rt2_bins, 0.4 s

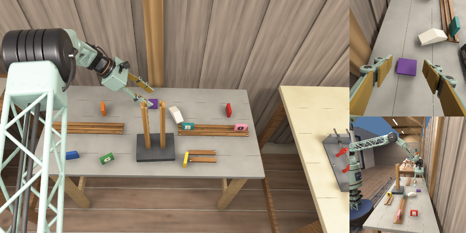R 1009 -118 67, 0 -67 -74, -100 0 -1, 78. Base. Camera 232 -202 1017, 57 -4 -82, -2 -100 4

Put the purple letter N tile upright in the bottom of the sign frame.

0 128 122 107 128 129 128 142 128 128 128
